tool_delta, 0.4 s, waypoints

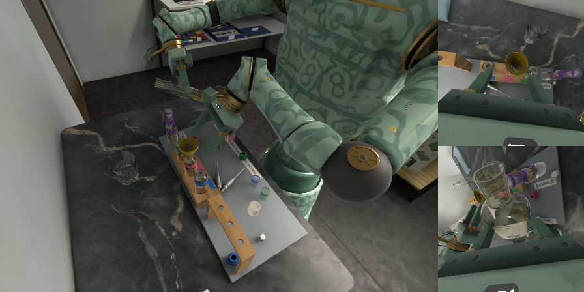R -83 405 598, 29 73 -62, -20 68 71, 72. L -22 424 410, -53 82 -20, -39 -3 92, 74. Base. Camera 607, 4 74 67, 100 -6 0

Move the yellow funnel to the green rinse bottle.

R500501499500500500490 L515512499509499492500 B500500500
